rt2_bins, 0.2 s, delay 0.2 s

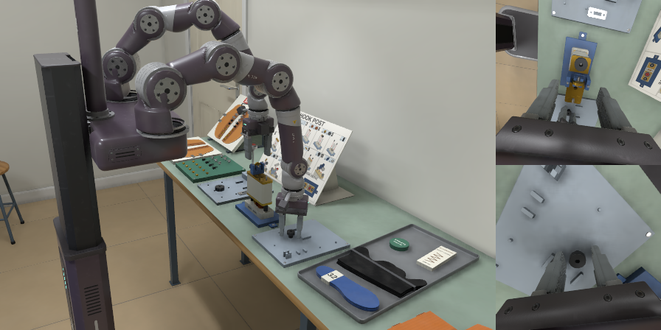R 444 -207 31, -1 1 -100, -76 64 1, 42. L 445 6 223, 0 0 -100, 100 0 0, 62. Base. Camera -273 -1250 742, 44 82 -36, 88 -47 1

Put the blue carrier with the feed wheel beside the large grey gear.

0 128 128 128 128 128 128 141 127 128 118 128 128 128 89 128 128 128
